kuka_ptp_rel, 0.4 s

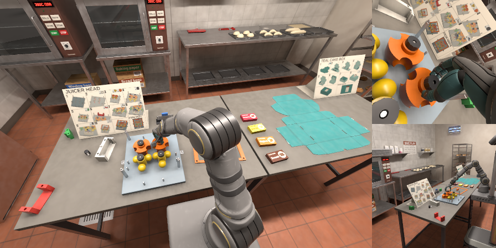R joints -21 25 0 112 24 8 -29, 500 190 91, -1 -2 -100, 89 45 -2, 35, tips 12 16 104, 18 64 106, 3 64 106. Torso joints 591. Base. Head -12 47. Camera 18 143 713, 67 -14 -73, -20 -98 0

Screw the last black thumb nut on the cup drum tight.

PTP_REL {A1 16.97, A2 12.88, A3 15.08, A4 -15.93, A5 -1.13, A6 27.64, A7 -42.28}
GRIP(34.9)
